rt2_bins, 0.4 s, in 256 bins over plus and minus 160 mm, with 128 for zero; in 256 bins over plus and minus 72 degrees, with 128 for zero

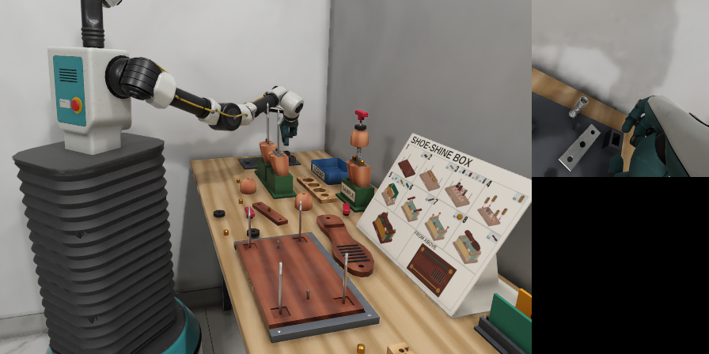R 697 -286 68, 1 2 -100, 80 60 2, 20, tips 16 22 106, 17 70 107, 6 43 74, -10 40 66, -21 39 59. Base. Camera -837 -1165 536, 80 51 -33, 53 -84 -1

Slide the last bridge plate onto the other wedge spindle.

0 125 128 128 136 130 96 203 128 128 128 128 128 128 128 128 128 128 128 128 128 128 128 128 128 128
